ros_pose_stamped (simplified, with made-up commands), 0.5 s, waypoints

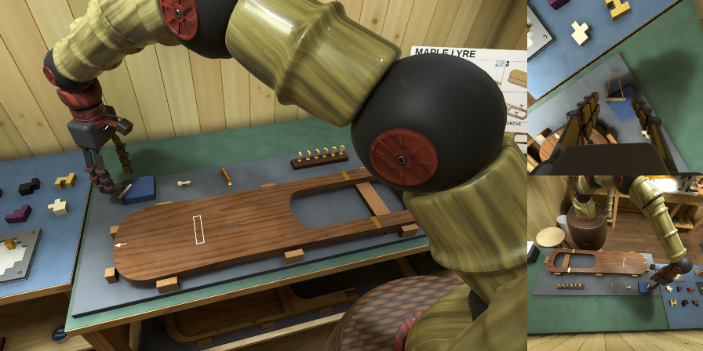R 583 541 90, 0 0 -100, 89 -45 0, 66. Camera -37 298 622, 72 -14 -68, -19 -98 0
pose: {position: {x: 0.5831, y: 0.5408, z: 0.0903}, orientation: {x: -0.852, y: -0.523, z: 0.000, w: 0.000}}
gripper: {position: 0.0658}

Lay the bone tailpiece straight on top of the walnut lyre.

pose: {position: {x: 0.5826, y: 0.5400, z: 0.0595}, orientation: {x: -0.855, y: -0.519, z: 0.000, w: 0.005}}
